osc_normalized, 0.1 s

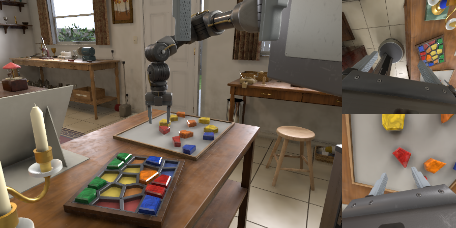R 377 -562 75, 0 0 -100, -98 21 0, 66. L 401 148 418, 0 0 -100, 49 -87 0, 110. Base. Camera 506 419 406, -17 -94 -29, -98 18 0

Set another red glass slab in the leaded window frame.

[-0.040, -0.056, -0.006, 0.000, -0.001, -0.198, -0.19, 0.000, 0.000, 0.000, 0.000, 0.000, 0.000, -1.00, 0.000, 0.000, 0.000]
